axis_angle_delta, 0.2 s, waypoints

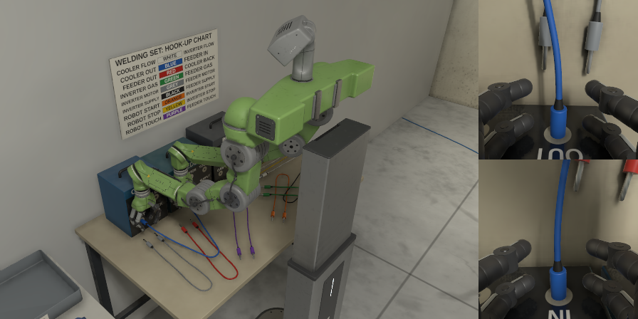R 551 68 65, 0 0 -100, 0 100 0, 48, tips 19 -31 147, 18 33 146, -18 31 147, -18 -31 147. L 553 268 66, 1 0 -100, 0 100 0, 46, tips 19 31 146, 18 -31 147, -18 -31 147, -18 32 147. Base. Camera -623 1028 1227, 56 -64 -53, -75 -66 1

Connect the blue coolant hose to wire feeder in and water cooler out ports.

right position: 0.0 0.0 0.0; rotation: -0.02 1.00 0.07 0.2; gripper: 4.5; thumb: 0.0 0.1 0.0; index: 0.0 -0.2 0.0; middle: 0.0 -0.1 0.0; ring: 0.0 0.1 0.0
left position: 0.0 0.0 0.0; rotation: -0.19 0.98 0.11 0.5; gripper: 4.4; thumb: 0.0 -0.1 0.0; index: 0.0 0.1 0.0; middle: 0.0 0.1 0.0; ring: 0.0 -0.2 0.0
